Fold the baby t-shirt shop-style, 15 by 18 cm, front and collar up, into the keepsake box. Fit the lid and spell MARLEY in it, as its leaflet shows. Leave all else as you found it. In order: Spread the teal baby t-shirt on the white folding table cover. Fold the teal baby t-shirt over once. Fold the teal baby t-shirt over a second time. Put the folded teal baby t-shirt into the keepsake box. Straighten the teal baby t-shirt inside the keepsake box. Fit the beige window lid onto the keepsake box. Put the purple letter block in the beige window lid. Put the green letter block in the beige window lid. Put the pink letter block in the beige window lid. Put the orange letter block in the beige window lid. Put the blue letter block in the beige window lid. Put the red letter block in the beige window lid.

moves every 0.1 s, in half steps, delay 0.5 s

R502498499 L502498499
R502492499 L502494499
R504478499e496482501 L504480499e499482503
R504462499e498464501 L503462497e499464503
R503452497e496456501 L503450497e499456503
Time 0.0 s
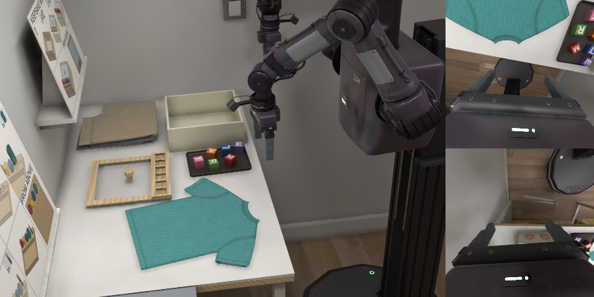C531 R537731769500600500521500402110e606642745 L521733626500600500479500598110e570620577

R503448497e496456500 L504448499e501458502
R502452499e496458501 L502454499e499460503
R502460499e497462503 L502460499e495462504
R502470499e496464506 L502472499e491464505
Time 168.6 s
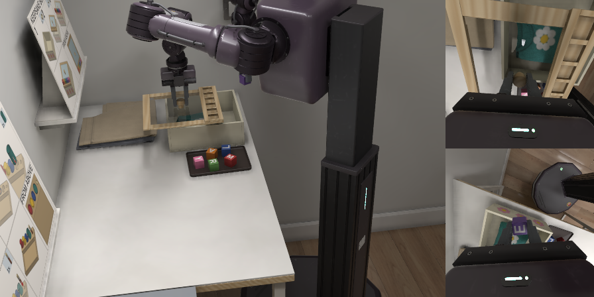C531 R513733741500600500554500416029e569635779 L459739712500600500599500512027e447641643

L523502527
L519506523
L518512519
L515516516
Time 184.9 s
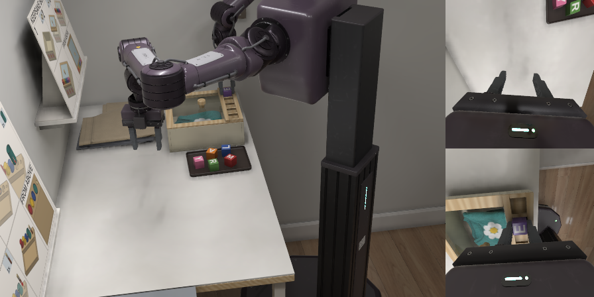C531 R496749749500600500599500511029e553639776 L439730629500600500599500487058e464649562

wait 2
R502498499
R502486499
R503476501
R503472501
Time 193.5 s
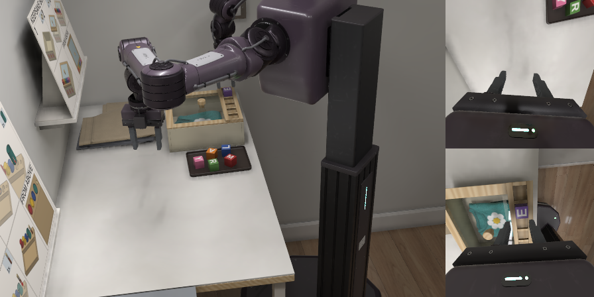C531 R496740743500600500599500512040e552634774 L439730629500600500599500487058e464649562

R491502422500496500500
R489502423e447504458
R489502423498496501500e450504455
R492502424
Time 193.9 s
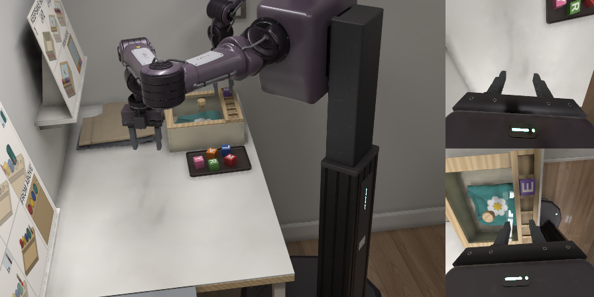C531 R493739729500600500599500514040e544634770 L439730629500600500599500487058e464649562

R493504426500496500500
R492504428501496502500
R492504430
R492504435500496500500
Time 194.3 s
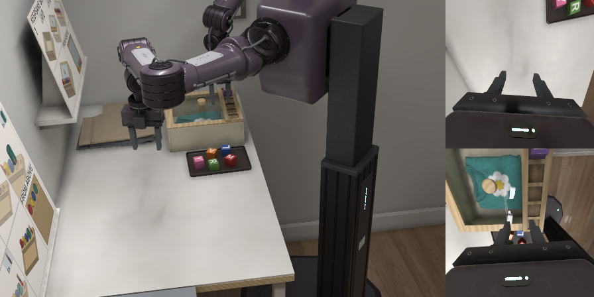C531 R491740712501600501599499516040e532636762 L439730629500600500599500487058e464649562

R493504438
R495506442498496501500
R494510446
R493526449500498500500e474516450
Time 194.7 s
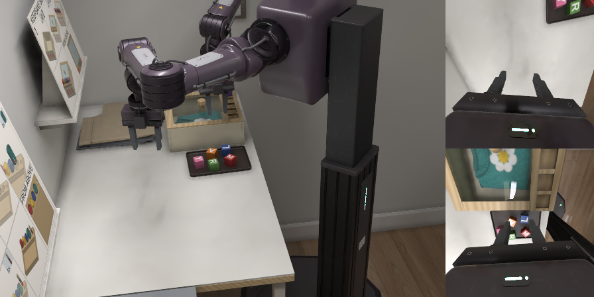C531 R488741695500600500598500519040e522638752 L439730629500600500599500487058e464649562

R494542451500498500500
R497556458501498502500
R499560468499498503500
R501556480498498501500
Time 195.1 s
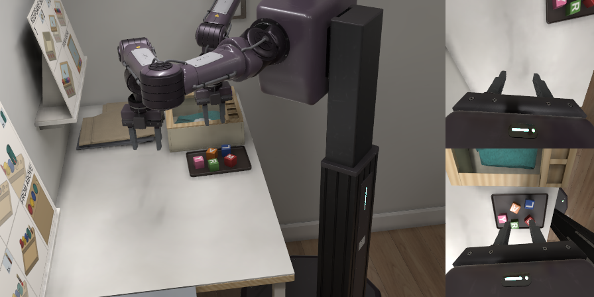C531 R486742681500600500598500522040e515641741 L439730629500600500599500487058e464649562

R501552491500498500500e493544481
R500546496e496554491
R501542497e502554499 Le498498501
R502536499e505552502
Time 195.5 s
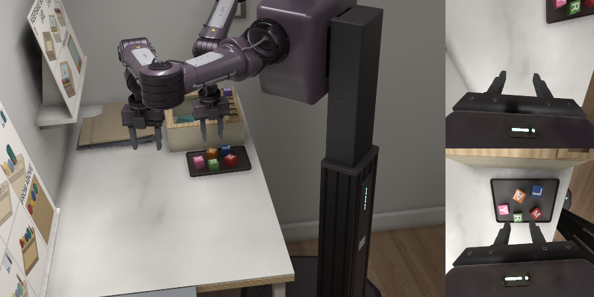C531 R484751671500600501597499523040e509647730 L439730629500600500599500487058e464649562

R503532501e506544504
R504528500e505538502
R503520501e504528500
R503512501e504516499
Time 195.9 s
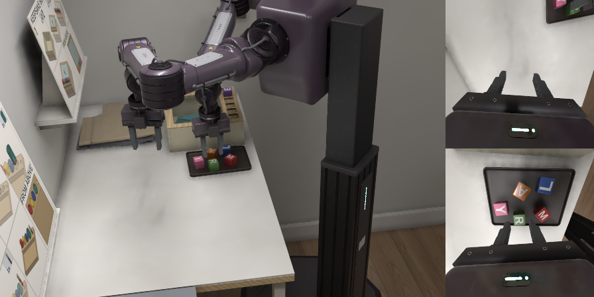C531 R484763667501600500597499525040e508657727 L439730629500600500599500487058e464649562

R503504501
hold
R502498499500500500460
hold
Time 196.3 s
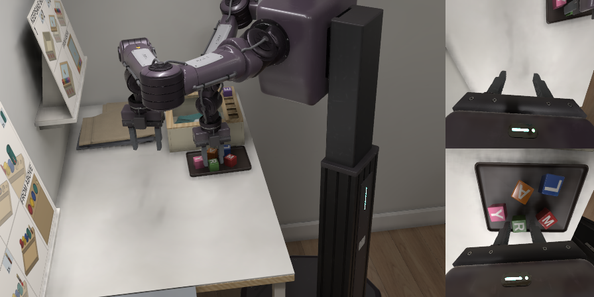C531 R483771667500600500597500524040e509667727 L439730629500600500599500487058e464650562

hold
hold
hold
hold
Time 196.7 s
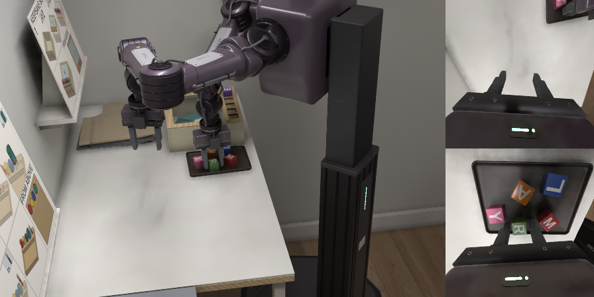C531 R483772667500600500597500524040e509669727 L439730629500600500599500487058e464649562

hold
hold
R504492500
R504486500
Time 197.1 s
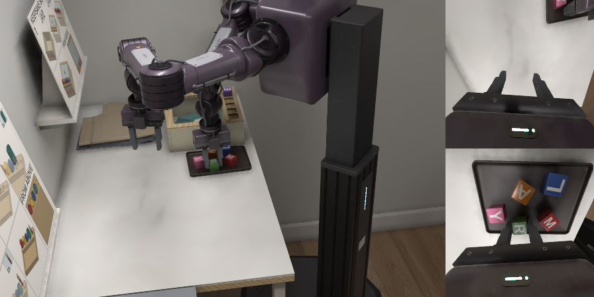C531 R483772667500600500597500524030e509669727 L439730629500600500599500487058e464649562

R503482501
R503480501500498500500
R503478501500484500500
R502474499500470500500
R502470499500464500500
R503466501500462500500
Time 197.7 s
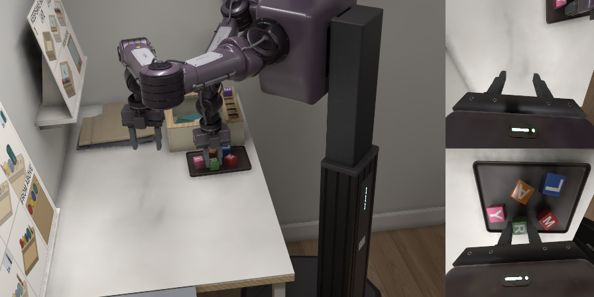C531 R484771667500600500597500524029e509668728 L439730629500600500599500487058e464649562

R503462503500462500500
R503460503500462500500
R504456505500462500500
R505454507500464500500
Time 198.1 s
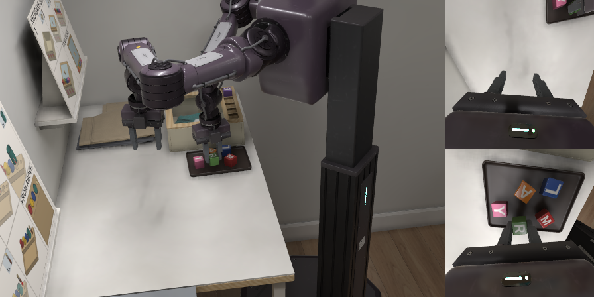C531 R483766667500600500593500536029e509664728 L439730629500600500599500487058e464649562

R505458509498464501500
R506462510498462501500
R506468515500462500500
R506474517500464500500e506466504
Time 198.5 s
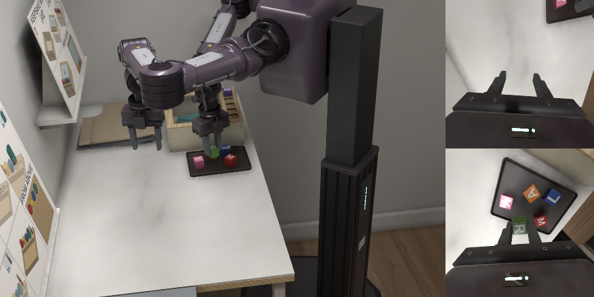C531 R484758668500600500579499561029e509657729 L439730629500600500599500487058e464649562

R508476521500464500500e508464510
R508476527500462500500e511470517
R510478532500462500500e514476525
R513482538500464500500
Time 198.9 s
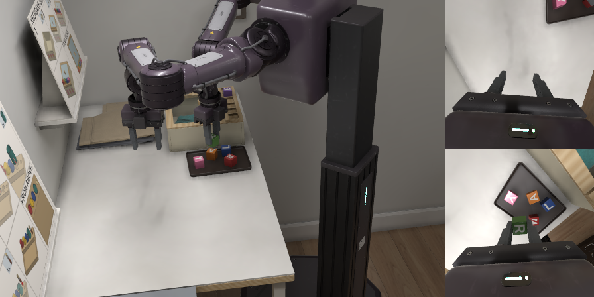C531 R484749669500600500559500581029e510650732 L439730629500600500599500487058e464649562

R514482542500464500500
R513482544500462500500
R513484544500462500500
R513488544500464500500
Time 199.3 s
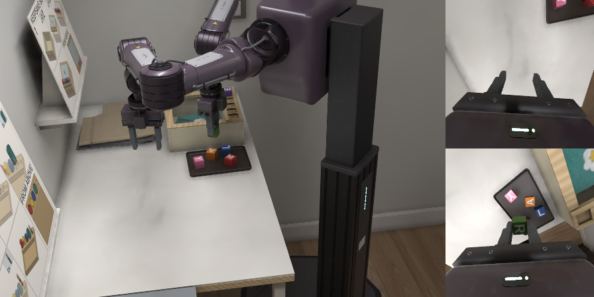C531 R485744674500600500533500594029e512642735 L439730629500600500599500487058e464649562

R513490544500464500500
R515492544500462500500
R514494542500462500500
R513498540500464500500
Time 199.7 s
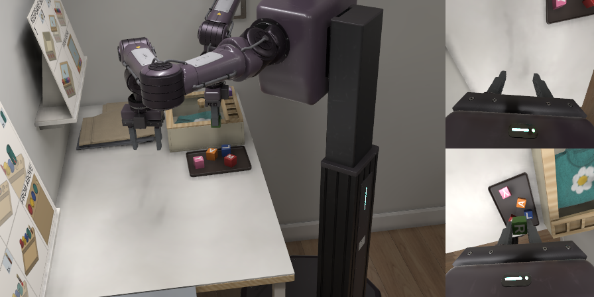C531 R487740683500600500506500600029e516637742 L439730629500600500599500487058e464649562

R511500541500464500500
R511500541501462502500e521480515
R513498540501462502500
R513498540500464500500
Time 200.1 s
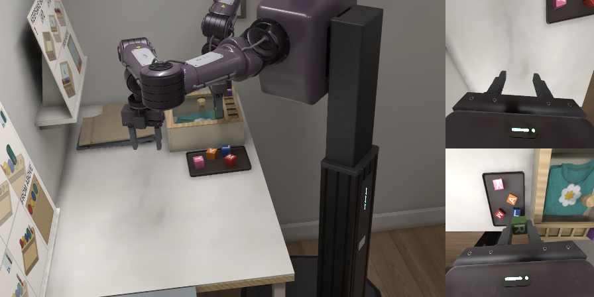C531 R490738692500600500477500597029e522632749 L439730629500600500599500487058e464649562

R514500542500462500500
R512500542500462500500
R512500542500464500500
R511498541500464500500
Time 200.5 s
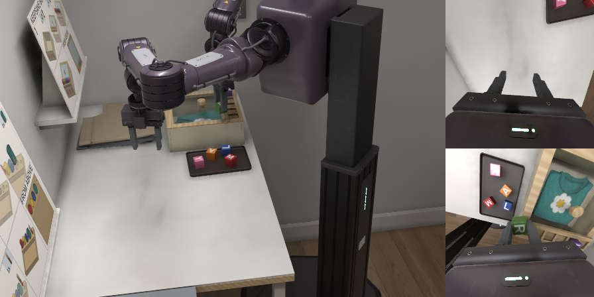C531 R492738701500600500451500587029e527629754 L439730629500600500599500487058e464649562

R513500540500462500500
R513500540500462500500
R512500536500462500500
R511500534500462500500
